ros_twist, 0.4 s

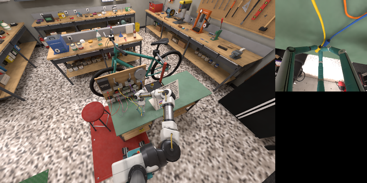R 446 -219 45, -48 8 -88, -29 -95 8, 6, tips 0 -20 198, 3 1 199, -5 1 200. Base. Camera 13 -29 1167, 57 -17 -81, -30 -95 -1

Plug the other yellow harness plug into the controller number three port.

twist: {linear: {x: 0.006, y: -0.028, z: -0.029}, angular: {x: -0.01, y: -0.01, z: -0.01}}
gripper: {position: 0.016}
thumb: {thumb_x: 0.000, thumb_y: 0.000, thumb_z: 0.000}
index: {index_x: 0.000, index_y: 0.000, index_z: 0.000}
middle: {middle_x: 0.000, middle_y: 0.000, middle_z: 0.000}
cmd_vel: {linear: {x: 0.000, y: 0.000}, angular: {z: 0.000}}
